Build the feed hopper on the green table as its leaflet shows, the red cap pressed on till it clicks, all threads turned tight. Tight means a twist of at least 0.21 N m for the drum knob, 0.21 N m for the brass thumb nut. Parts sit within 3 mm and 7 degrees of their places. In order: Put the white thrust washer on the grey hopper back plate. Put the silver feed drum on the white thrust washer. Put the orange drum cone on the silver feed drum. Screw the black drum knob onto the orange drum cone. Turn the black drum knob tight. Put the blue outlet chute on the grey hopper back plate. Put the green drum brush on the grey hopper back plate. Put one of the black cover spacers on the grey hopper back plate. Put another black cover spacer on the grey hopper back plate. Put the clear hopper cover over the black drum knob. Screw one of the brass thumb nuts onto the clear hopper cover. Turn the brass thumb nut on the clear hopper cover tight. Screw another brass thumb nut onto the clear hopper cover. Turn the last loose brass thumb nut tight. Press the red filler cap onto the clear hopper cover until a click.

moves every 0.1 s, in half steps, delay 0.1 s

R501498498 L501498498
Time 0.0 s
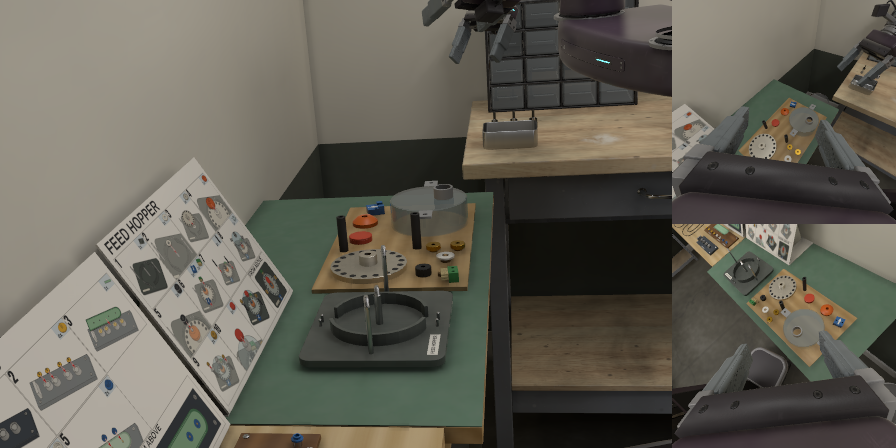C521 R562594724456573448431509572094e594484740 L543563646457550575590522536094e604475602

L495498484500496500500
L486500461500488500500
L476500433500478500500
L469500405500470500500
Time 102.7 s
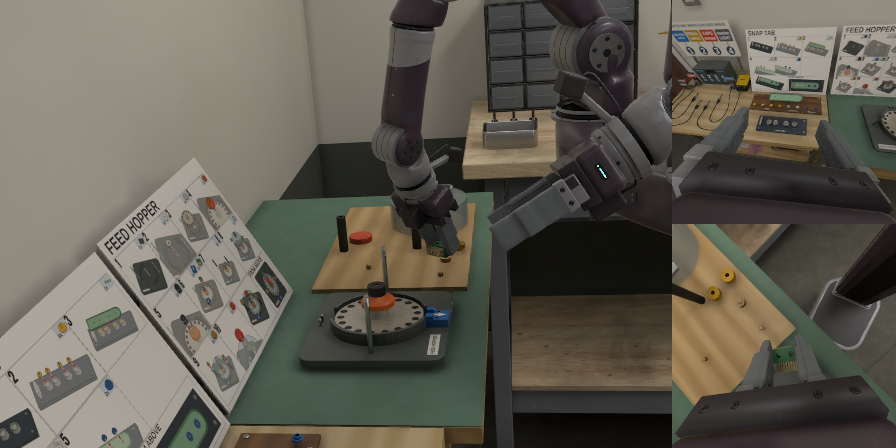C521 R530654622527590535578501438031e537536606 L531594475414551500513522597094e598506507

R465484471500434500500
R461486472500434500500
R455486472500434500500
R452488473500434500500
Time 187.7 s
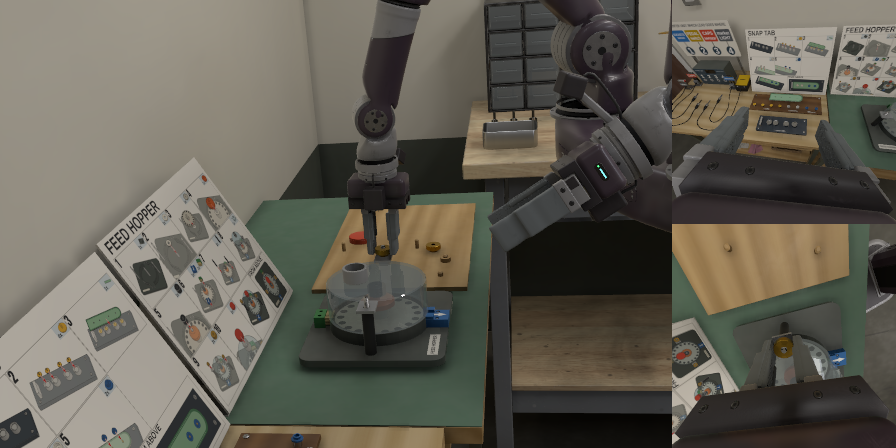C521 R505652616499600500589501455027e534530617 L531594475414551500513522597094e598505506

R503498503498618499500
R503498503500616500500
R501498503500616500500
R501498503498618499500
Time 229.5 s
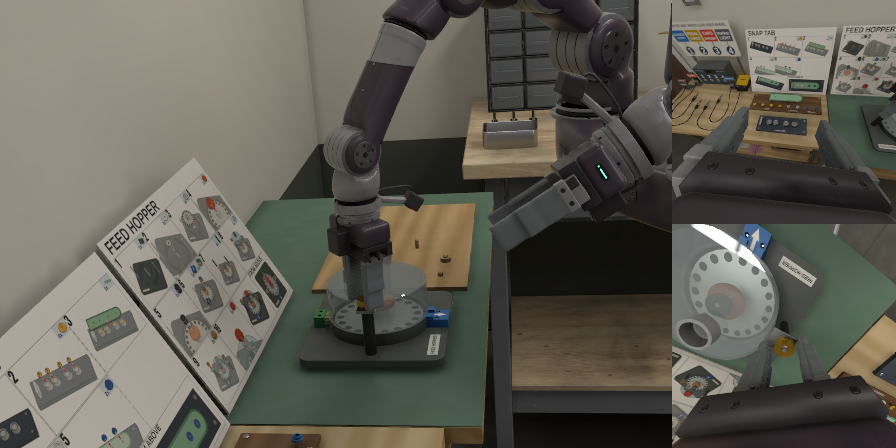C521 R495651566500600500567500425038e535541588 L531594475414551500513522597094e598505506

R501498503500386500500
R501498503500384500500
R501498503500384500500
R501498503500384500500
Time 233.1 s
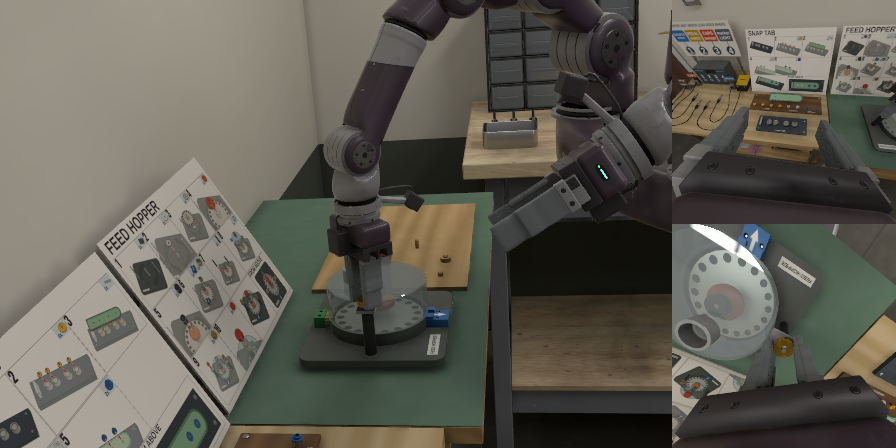C521 R495652566500600500530500405027e535541588 L531594474414551500513522597094e598505506

R501498503499618502500
R503498503500618500500
R504498501500616500500
R502498501498592499510
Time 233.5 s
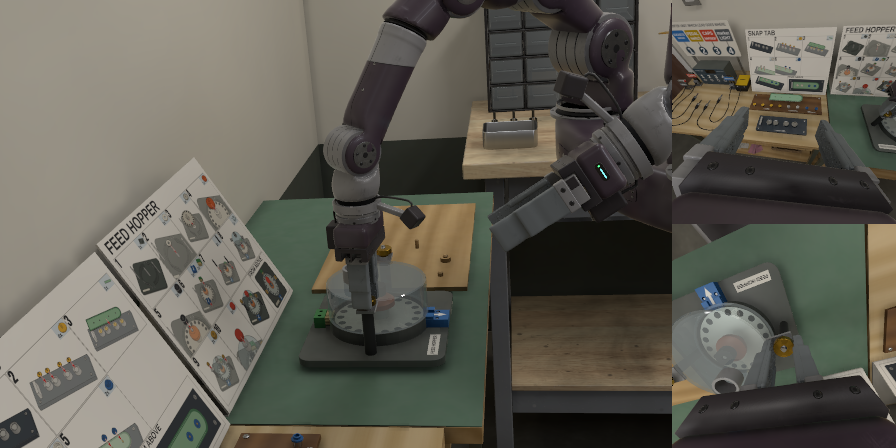C521 R495651566500600501450501414028e535541588 L531594475414551500513522597094e598505506

R501498503497548501500
hold
hold
hold
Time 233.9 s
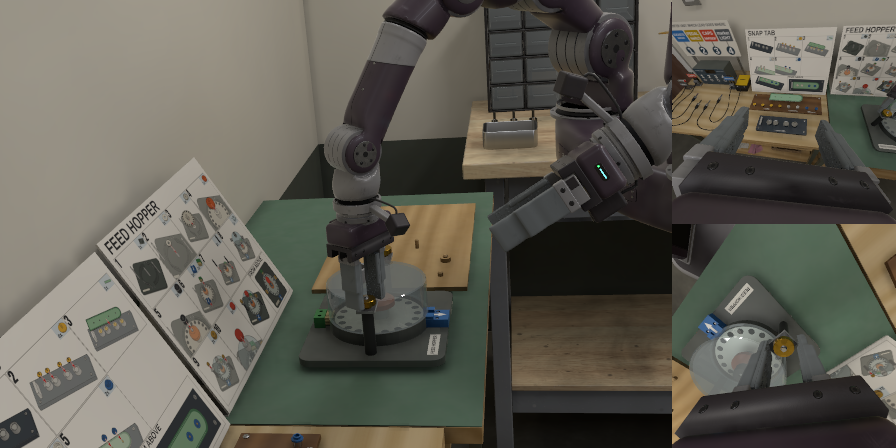C521 R495651566500600500433500426037e535540588 L531594475414551500513522597094e598505506

hold
hold
hold
R502500501
R502502501
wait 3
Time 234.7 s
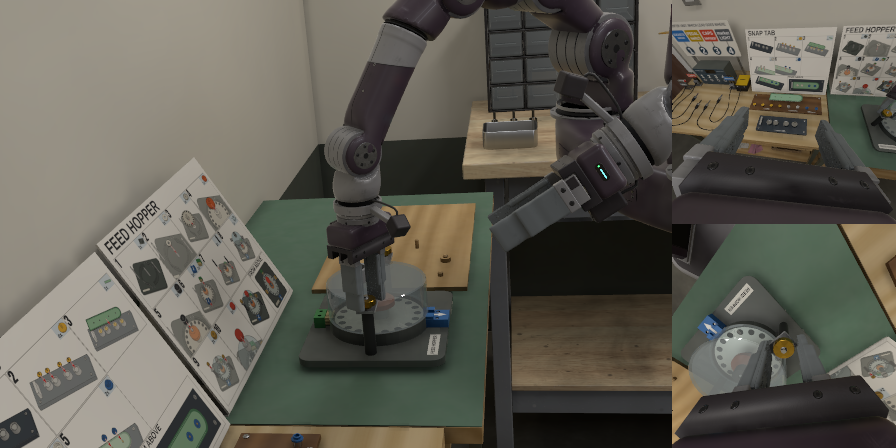C521 R495652566500600500433500426037e535541588 L531594475414551500513522597094e598505506

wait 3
R501498503500454500500
R501498503502408501500
R501498503502386501500
R502498501500384500500
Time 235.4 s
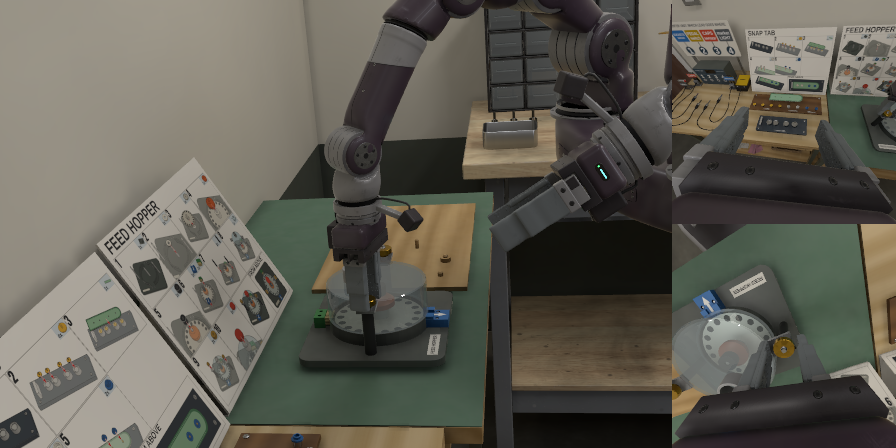C521 R495652566500600500479500402037e535541588 L531594475414551500513522597094e598505506

R502498501500384500500
R501498503500392500500
R501498503500432500500
R501498503500474500500
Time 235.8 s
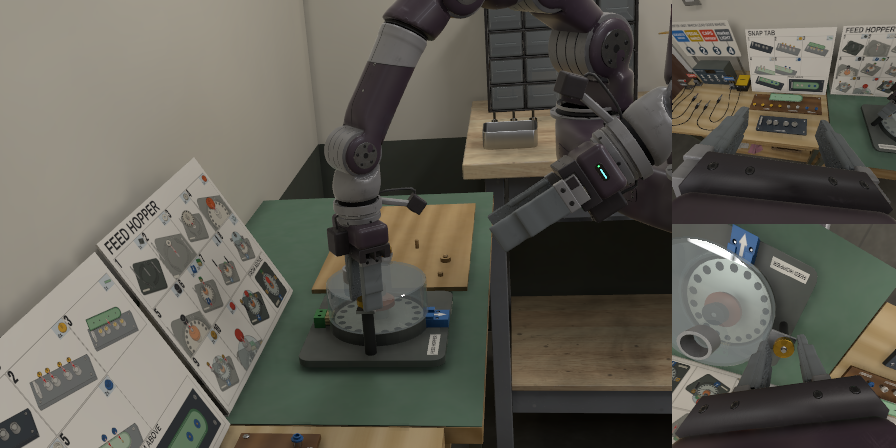C521 R495652566500600500545500411037e535541588 L531594475414551500513522597094e598505506

hold
hold
R501480503500500500500
R502464507501498498524
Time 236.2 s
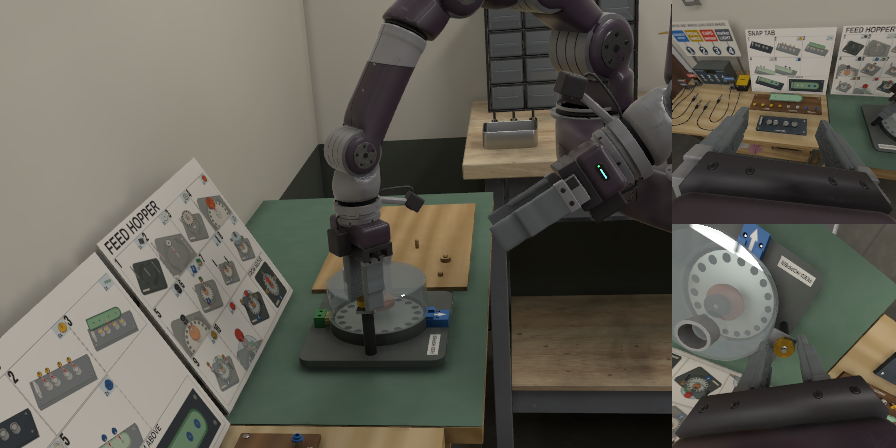C521 R495651566500600500549500413037e535540588 L531594475414551500513522597094e598505506

R502462524503494497500
R505472548504488493500
R506482576508480488500
R505490597511474485500
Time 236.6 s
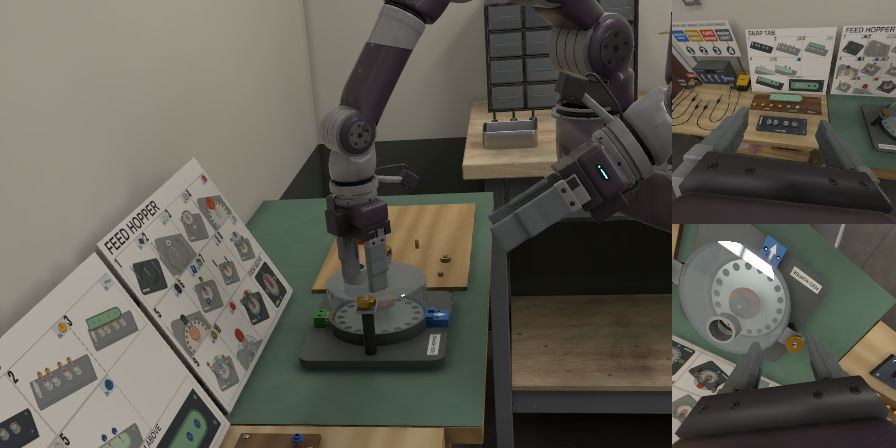C521 R496644574505600503556500417061e536535593 L531594474414551500513522597094e598505506

R505494609514470484500
R506492614516468484500
R505492616518468485500
R503492615518468485500
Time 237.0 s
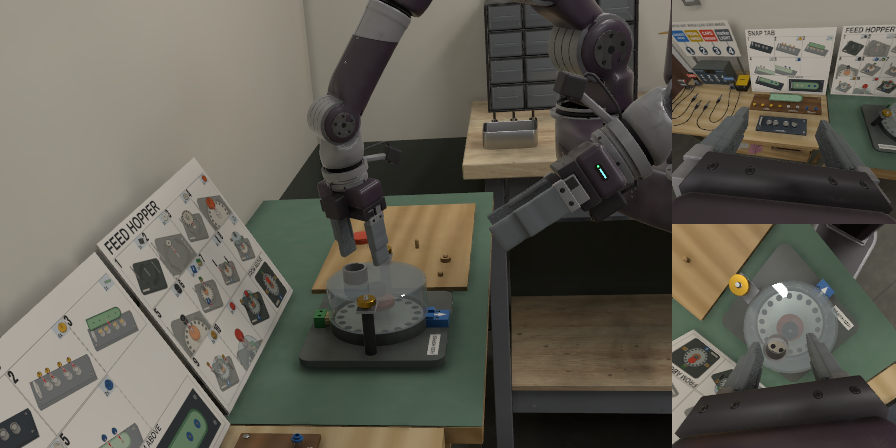C521 R497643597514598515573500432061e533534602 L531594475414551500513522597094e598505506

R503494617520468486500
R503496617521468488500
R503500617523468489500
R503502617522468491500
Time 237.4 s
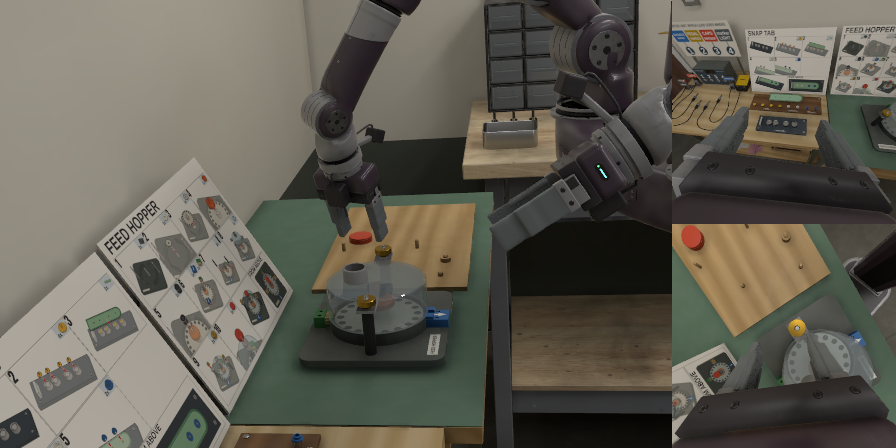C521 R497643621518594531587500450061e530535610 L531594475414551500513522597094e598505506

R502504614522468491500
R502506614523468493500
R501510616523468493500
R499512616523468495500
